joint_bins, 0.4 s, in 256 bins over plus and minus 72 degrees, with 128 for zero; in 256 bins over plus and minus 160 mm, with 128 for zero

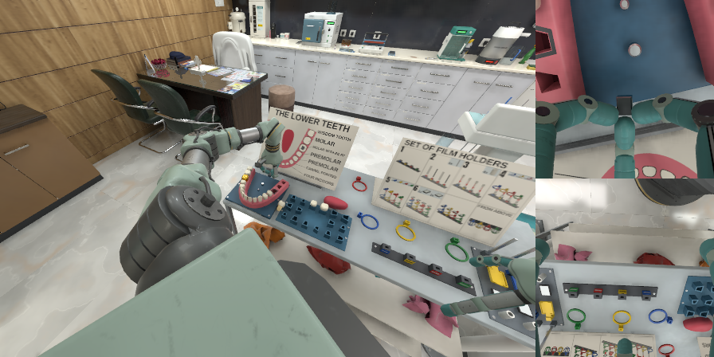R joints 92 33 -81 114 -126 121 130, 436 -119 256, 0 0 -100, 0 100 0, 142, tips 0 -82 147, 71 41 147, -71 41 147. L joints 39 67 -44 78 -139 102 105, 440 554 45, -1 1 -100, -67 74 1, 7, tips 0 16 133, 12 -8 132, -3 -2 130. Torso joints 453. Base. Head 54 46. Camera 73 68 647, 40 56 -72, 81 -58 0

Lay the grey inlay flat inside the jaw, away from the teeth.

128 128 128 128 128 128 128 255 128 128 128 128 128 128 128 128 128 128 128 128 128 128 128 128 0 128 128 128 128 128 128 128 128 128 128 128 128 128 128 128
